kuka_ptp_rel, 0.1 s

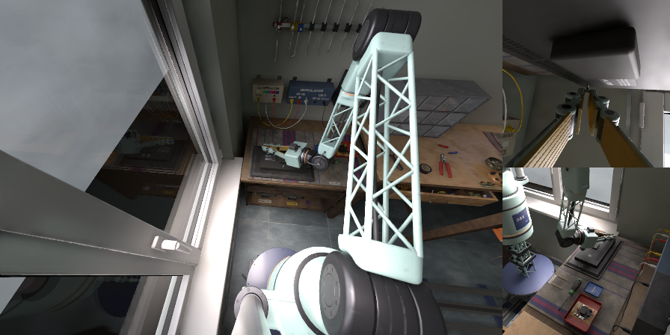R joints 9 69 128 116 75 -16, 708 187 90, 46 80 -38, -87 50 0, 8. Torso joints 211. Camera 50 217 882, 54 5 -84, 9 -100 0

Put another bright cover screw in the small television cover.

PTP_REL {A1 -0.05, A2 0.08, A3 -0.01, A4 0.06, A5 0.05, A6 -0.07}
GRIP(0.0)
